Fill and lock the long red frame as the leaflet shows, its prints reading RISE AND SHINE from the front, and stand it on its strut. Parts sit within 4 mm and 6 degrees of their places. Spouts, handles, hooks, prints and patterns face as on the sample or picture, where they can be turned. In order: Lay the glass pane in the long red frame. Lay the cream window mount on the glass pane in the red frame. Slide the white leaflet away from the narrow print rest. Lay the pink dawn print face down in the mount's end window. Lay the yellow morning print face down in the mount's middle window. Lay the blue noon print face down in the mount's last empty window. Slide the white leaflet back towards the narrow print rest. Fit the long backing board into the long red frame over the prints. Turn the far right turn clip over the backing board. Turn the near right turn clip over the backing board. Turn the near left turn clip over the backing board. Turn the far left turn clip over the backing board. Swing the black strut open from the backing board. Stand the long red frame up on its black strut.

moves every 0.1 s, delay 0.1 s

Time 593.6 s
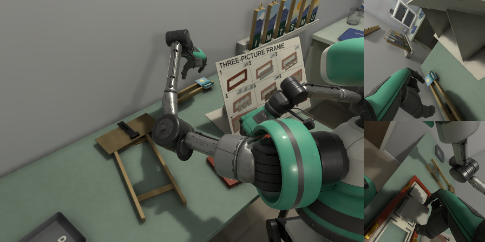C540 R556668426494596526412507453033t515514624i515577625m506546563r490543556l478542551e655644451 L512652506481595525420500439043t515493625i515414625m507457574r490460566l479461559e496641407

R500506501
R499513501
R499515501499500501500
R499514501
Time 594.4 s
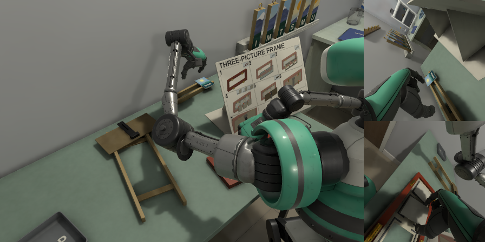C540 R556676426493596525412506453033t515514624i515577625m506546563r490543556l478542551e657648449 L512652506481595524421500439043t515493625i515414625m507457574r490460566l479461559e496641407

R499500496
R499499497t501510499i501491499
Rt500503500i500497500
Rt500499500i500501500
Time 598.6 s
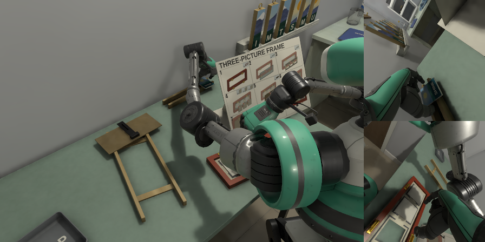C540 R557664426496596527412510453042t515507624i515586625m506543574r490540566l479539559e654640451 L526675529481595524423500436041t515492625i515415625m506457574r490460566l478461560e515643423

L500504500
hold
hold
Lt500498500i500503500
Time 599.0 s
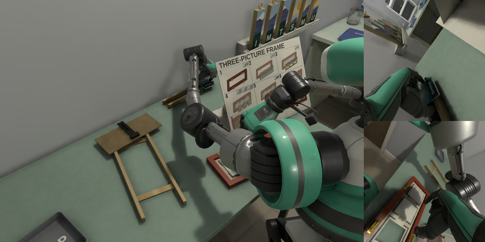C540 R557664426496596527412510453042t515507624i515586625m506543574r490540566l479539559e654640451 L526677529481595524423500436041t515491625i515415625m506457574r490460566l478461560e515644423

Lt500493500i500509500
Lt500499500i500503500
Lt500495500i500505500m501500499r500500499l500500499
Lt501491499i501508499m501500497r500500497l501500498
Lt501488499i501511499l501499497
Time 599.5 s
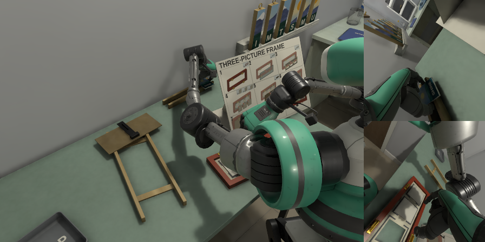C540 R557664426496596527412510453042t515507624i515586625m506543574r490540566l479539559e654640451 L526677529481595524423500436033t515487625i515421625m506457574r490460566l478461559e515644423

Lm500500497r500500497
Lt500488499i501512499m500500497r500500497l501499497
Lm500500497r500500497
Lm500500497r500500497l500500498
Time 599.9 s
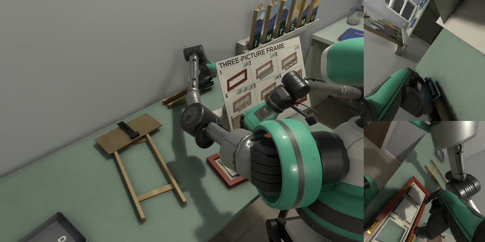C540 R557664426496596527412510453042t515507624i515586625m506543574r490540566l479539559e654640451 L526677529481595524423500436031t515486625i515422626m507457569r490460561l479460555e515644423

Li501512498m500500497r500500497l500500498
R500498501t500499500i499501500 L500499500
R500491506503498503500 L501495499m500500497r500499497l500499498
R500482513506494507500i500501500 L501490499
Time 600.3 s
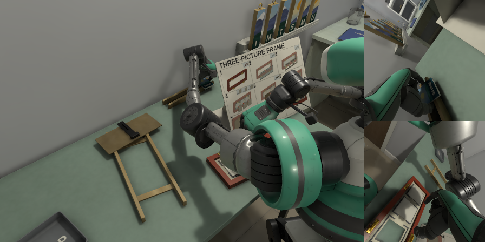C540 R557662427494596529413509452044t515507624i515587625m506543574r490540566l479539559e654640452 L526676529481595524423500436031t515486625i515423625m507457566r490460558l479460553e515644423

R499470522510489512500 L502482497500500499500
R499461530514486516500 L504475494499500498500m500499498r499499499l500499499
R499457535516485518500 L504469489496498493500
R498456536516484519500 L504465485492497487500
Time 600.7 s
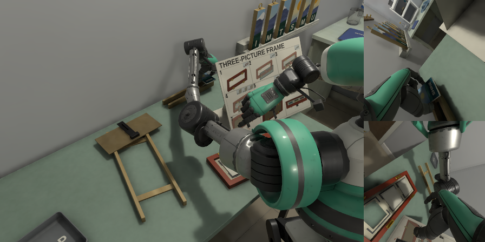C540 R556646440467584543422502437044t515506624i515587625m506543574r490540566l479539559e662638452 L528666526485597521424503435032t515486625i515423625m507456563r490459557l478458551e514641422

R498456537516483519500 L503462481489496482500r500498499
R498456537516483519500 L504462479487495478500e494484501
R498456538516484519500e508503499 L504461478486494477500e494485500
R497457538517484519500e501503499 L503461478486494477500e496488499
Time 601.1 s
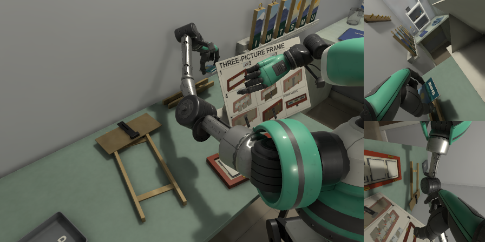C540 R553626456435559548441499420044t515506624i515587625m506543574r490540566l479539559e667639452 L530650517515599503431512428032t515486625i515423625m507456563r490457556l478458551e511635423

R497457538517484520500 L503461477486494476500
R497457538517484519500 L503463477486494476500
R497458538517484519500 L503464477486495477500
R496460536516485518500 L503464477486495477500
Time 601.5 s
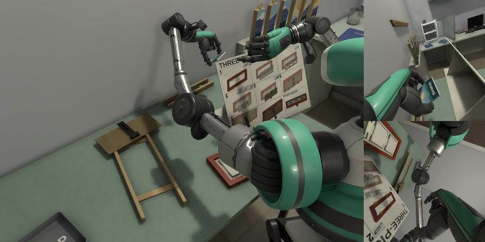C540 R551606473412526539461507408044t515506624i515587625m506543574r490540566l479539559e661640452 L533633507548586487444519419032t515486625i515423625m507456563r490457556l478458551e509633421

R497469529512489514500 L504464477486494477500
R497479519509493510500 L504464477486494477500
R499489509505496505500 L505464476486495476500
L505464476486495476500
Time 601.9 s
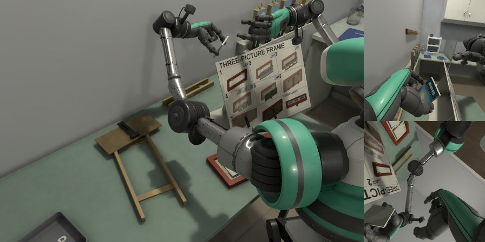C540 R550596482405507529472514405044t515506624i515587625m506543574r490540566l479539559e653637452 L536616496576560477458519411032t515486625i515423625m507456563r490457556l478458551e506637418

L505466477486495478500
L505468478487495479500e492517487
L504475483490496483500
L503483488494497488500
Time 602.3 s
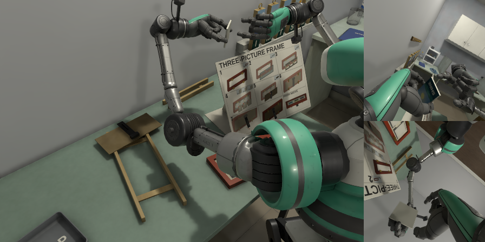C540 R550596482405507529472514405044t515506624i515587625m506543574r490540566l479539559e653637452 L538601487592530475470512405032t515486625i515423625m507456563r490457556l478458551e503644413

L502492494497499494500
hold
R500499500
hold
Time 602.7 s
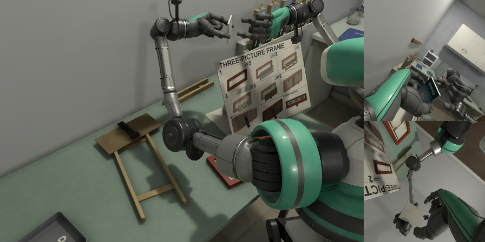C540 R550596482405507529472514405044t515506624i515587625m506543574r490540566l479539559e653637452 L539599486594524475472511405032t515486625i515423625m507456563r490457556l478458551e503646412

R499499500
R493499501501500500500
R487499503
R484499505501500500500
R484500505
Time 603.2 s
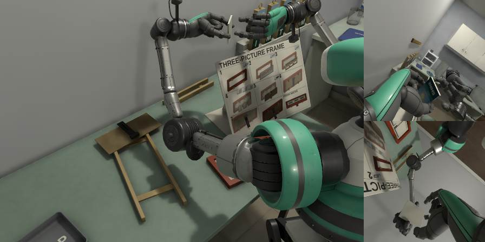C540 R546595483405507529472515405044t515506624i515587625m506543574r490540566l479539559e648634452 L539599486594524475472511405032t515486625i515423625m507456563r490457556l478458551e503646412

R488500503
R492500502
R496500501
hold
